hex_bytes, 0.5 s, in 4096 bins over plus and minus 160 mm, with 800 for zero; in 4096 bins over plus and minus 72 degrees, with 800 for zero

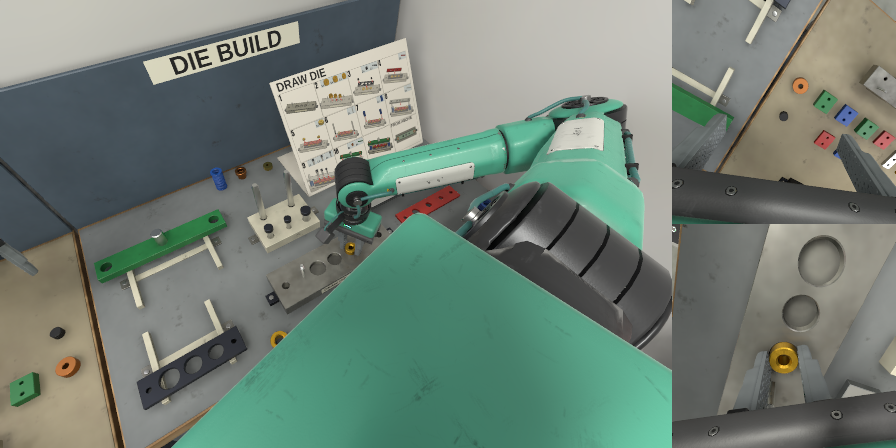R 36 641 419, 0 100 -1, -89 1 46, 27. L -494 432 196, 0 100 0, -57 0 -82, 110. Base. Head -47 53. Camera 686, 0 80 60, 100 0 0

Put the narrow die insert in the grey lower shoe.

80180180D8008008009DF800800800800800800000800800800800800
